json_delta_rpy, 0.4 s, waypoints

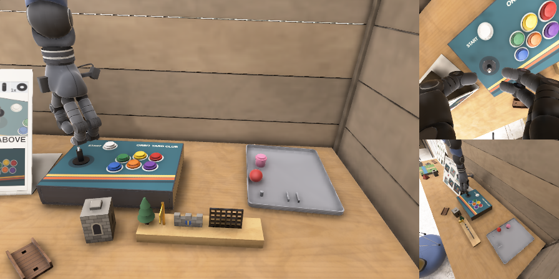R 502 -637 127, 0 0 -100, -99 -12 0, 44, tips 0 -34 159, 15 32 161, -15 32 161. Base. Camera -149 -472 443, 65 -60 -47, -67 -75 3

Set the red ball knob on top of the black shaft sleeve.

{"arm": {"position": {"x": -1.0, "y": -0.4, "z": 0.2}, "grip": 0.98, "thumb": {"thumb_x": 0.0, "thumb_y": -56.1, "thumb_z": 18.0}, "index": {"index_x": 0.0, "index_y": 53.4, "index_z": 18.7}, "middle": {"middle_x": 0.0, "middle_y": 52.9, "middle_z": 18.7}}, "base": {"forward": -0.1, "left": 0.0, "turn_left": 0.0}}
